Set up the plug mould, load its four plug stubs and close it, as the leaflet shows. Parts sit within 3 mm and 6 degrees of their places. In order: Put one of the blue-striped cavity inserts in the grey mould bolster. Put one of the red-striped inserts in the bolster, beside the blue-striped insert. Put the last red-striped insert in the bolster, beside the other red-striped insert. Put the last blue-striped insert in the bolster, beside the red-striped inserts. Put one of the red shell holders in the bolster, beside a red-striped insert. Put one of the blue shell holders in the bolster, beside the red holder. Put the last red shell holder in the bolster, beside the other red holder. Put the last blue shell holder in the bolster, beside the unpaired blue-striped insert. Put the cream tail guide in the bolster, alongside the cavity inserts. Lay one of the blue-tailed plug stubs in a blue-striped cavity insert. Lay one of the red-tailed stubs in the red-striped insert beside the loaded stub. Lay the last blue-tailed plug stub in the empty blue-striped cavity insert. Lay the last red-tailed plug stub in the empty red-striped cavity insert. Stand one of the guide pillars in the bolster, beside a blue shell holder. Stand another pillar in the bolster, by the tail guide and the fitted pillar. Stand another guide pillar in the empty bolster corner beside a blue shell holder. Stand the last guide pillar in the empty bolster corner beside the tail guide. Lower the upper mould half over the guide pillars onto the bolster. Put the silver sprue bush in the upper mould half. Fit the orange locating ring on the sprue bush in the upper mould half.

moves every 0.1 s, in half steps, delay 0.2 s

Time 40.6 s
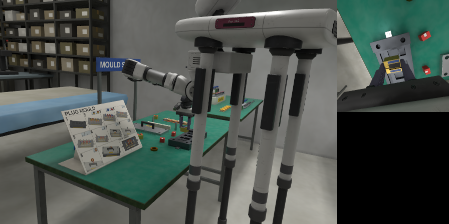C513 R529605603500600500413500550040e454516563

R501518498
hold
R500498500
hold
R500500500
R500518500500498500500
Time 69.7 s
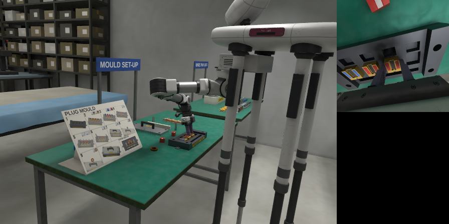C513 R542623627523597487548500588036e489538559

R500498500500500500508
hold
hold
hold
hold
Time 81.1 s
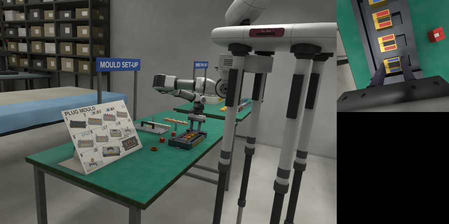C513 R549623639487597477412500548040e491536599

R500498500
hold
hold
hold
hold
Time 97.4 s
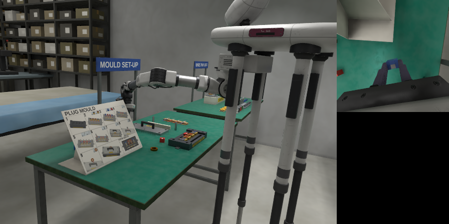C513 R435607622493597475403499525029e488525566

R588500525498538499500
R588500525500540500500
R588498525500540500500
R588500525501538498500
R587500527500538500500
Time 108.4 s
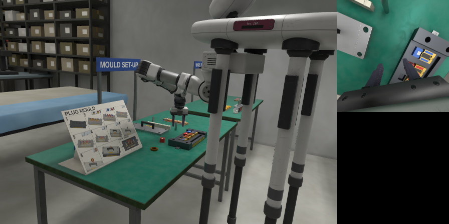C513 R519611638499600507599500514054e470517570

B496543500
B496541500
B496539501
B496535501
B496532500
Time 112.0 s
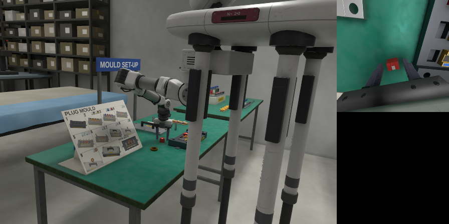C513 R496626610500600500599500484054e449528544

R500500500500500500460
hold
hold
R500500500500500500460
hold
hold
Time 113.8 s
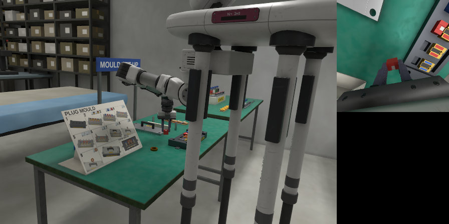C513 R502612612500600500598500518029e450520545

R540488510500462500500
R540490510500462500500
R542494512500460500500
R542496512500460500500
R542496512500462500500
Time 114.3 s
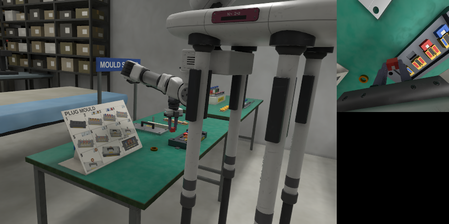C513 R512609615500600500587500550029e455518552

R542496512500462500500
R542500512500462500500
R539506512500462500500
R533512511500464500500
R526518507500470500500
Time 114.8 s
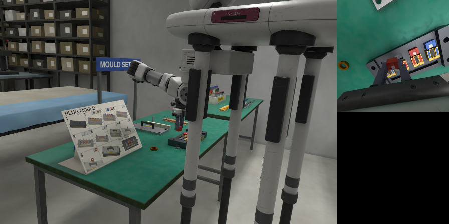C513 R523608618499600500564500577029e461518559

R515524502500480500500
R504526500500490500500
R500516500
R500506500
hold
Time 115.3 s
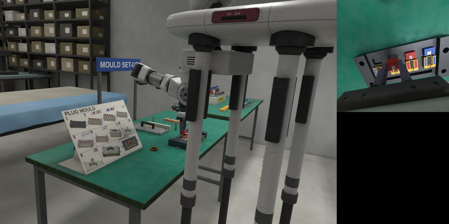C513 R527614619499600500548501588029e465521564

hold
R499512502
R499522502
R500524500
R500516500
R500512500
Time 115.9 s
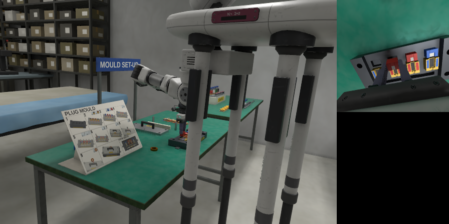C513 R527617620500600500548501588029e466523565

R500512500
R500512500
R500512500
hold
hold
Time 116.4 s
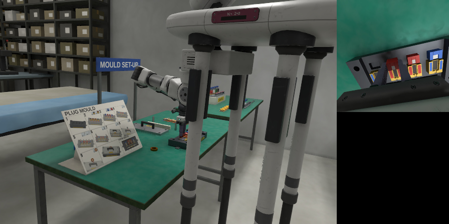C513 R527620620499600500548500588029e466525566

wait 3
R502498501
hold
hold
R502508501
R502514501502500501510
R502514501502500501505
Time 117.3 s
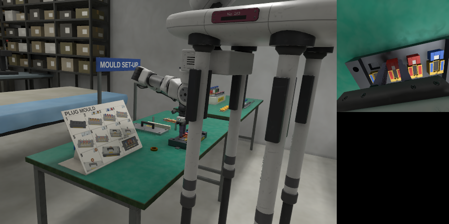C513 R527621620499600500548501588029e466525566

hold
hold
hold
hold
hold
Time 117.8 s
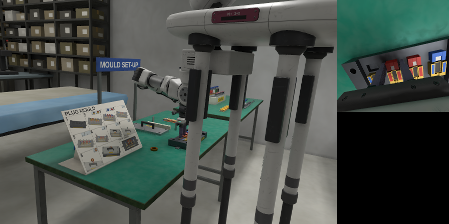C513 R528623620499600500548500588034e467526566

hold
hold
R498482499498498499500
R497464498498496499520
R483454494500486500500
R468456488500476500500
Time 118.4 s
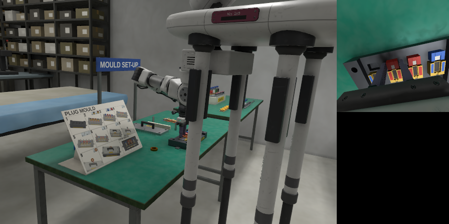C513 R527621620499600500547501588034e466526566

R448466478500468500500
R437476473500466500500
R432486470500464500500
R431492472500464500500
R437496473500468500500
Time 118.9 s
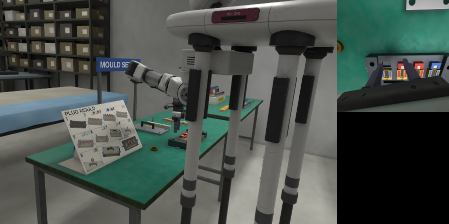C513 R516612615499600500525500597054e459519557

R446498477500474500500
R461498483499480502500
R472500488497486501500
R487500494
R494500499500498500500
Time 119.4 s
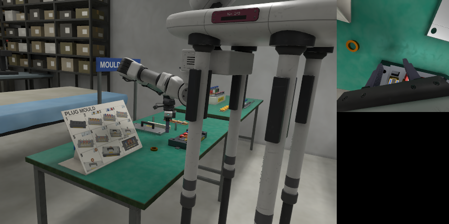C513 R502611609499600500501500600054e452515546

hold
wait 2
B498502497
B494506491
B489512484
B484518478
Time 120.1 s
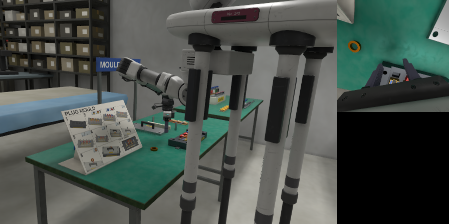C513 R501611608499600499499501600054e451515544

B480523472
B476527466
B473531461
B470535456
B467538452
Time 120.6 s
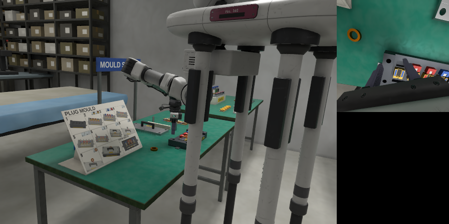C513 R514611601499600499508501600054e459515542

B465541449
B463544446
B462546443
B461547442
B461547441
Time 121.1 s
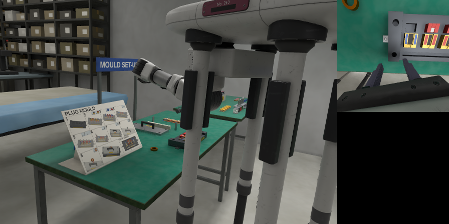C513 R538611583499600499525501597054e473515534

B461547441
B461547442
B462545444
B463543446
B465541449
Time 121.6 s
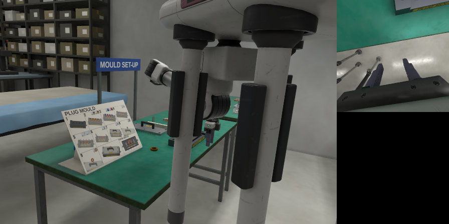C513 R562611555499600500545501589054e489515521

B468538453
B471534457
B474530462
B477526467
B481521473
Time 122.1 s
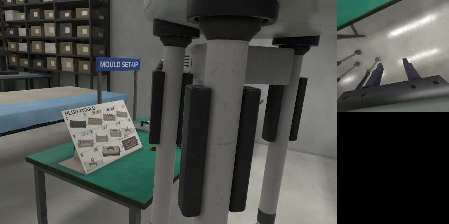C513 R577610529499600500560501580054e499515508

B486516479
B490511486
B495506493
hold
B501503500
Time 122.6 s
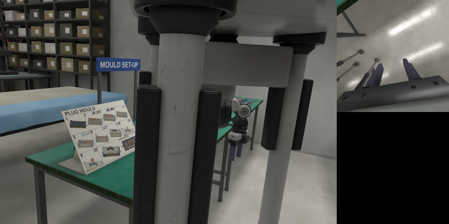C513 R584611514499600500567501574054e504515501

B501507499
B501512498
B501516498
B502520498
B502523498
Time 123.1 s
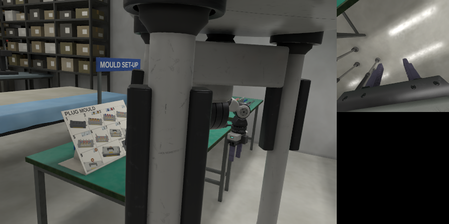C513 R582611514499600500568501574054e502515501

B503526497
B503530497
B503533497
B503536496
B504538496
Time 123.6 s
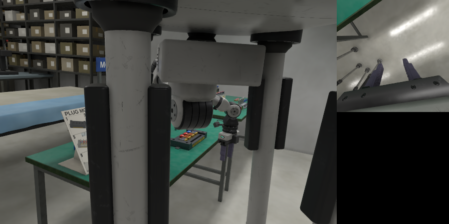C513 R571611513499600500568501573054e490515501

B505540496
B505542496
B505543495
B505545495
B505546495
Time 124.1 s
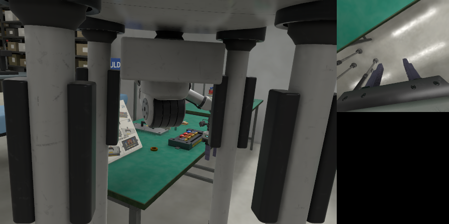C513 R553611513499600500569501572054e472515502

B505547495
B505546495
B505546495
B505546495
B505545495
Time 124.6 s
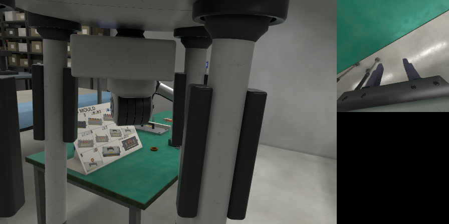C513 R531611513499600500571501571054e451515503

B505544496
B504543496
B504541496
B504538496
B504536496
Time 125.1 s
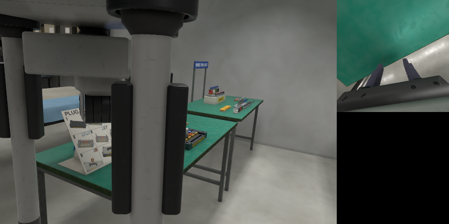C513 R511611513499600500572501570054e430515505

B504534496
B503531497
B503527497
B502523498
B502520498
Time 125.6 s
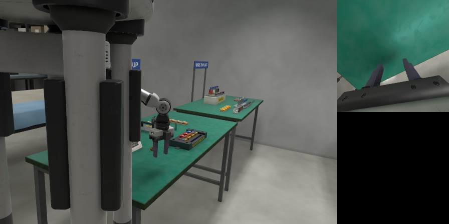C513 R494611514499600500573501569054e413515507

B502517498
B502513498
B501509499
hold
hold
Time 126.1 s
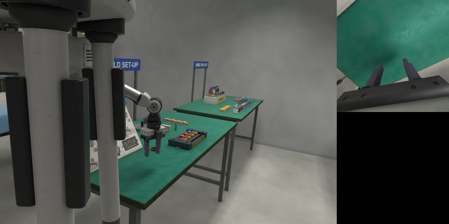C513 R485611514499600500573501568054e405515508

hold
hold
hold
hold
R489486510500494500500
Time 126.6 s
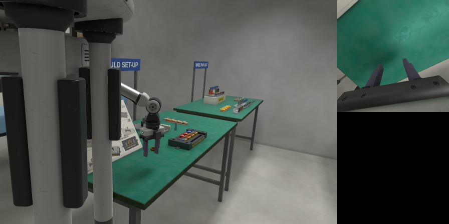C513 R485611514499600500573501568054e404515508

R477470523500486500500
R461450537500478500500
R451438545500474500500
R443430552500470500500
R438426556500466500500e437488473
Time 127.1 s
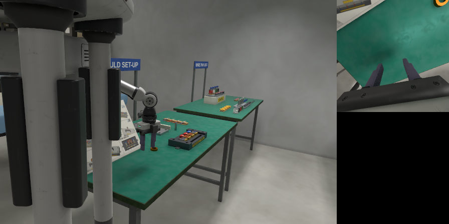C513 R479603519499600500565501576054e399512506

R434426558500466500500e439492473
R434428556500466500500e443502475
R431426556500466500500e446504474
R429428555499466502500
R426432556499466502500
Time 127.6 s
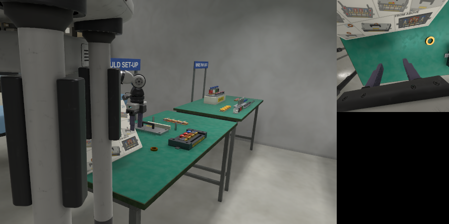C513 R462584533499600500540500592054e384507498

R426434553500466500500e464502478
R421436553500466500500e462506477
R417442552500464500500e473494479
R414444553502466501500
R412450549502466501500
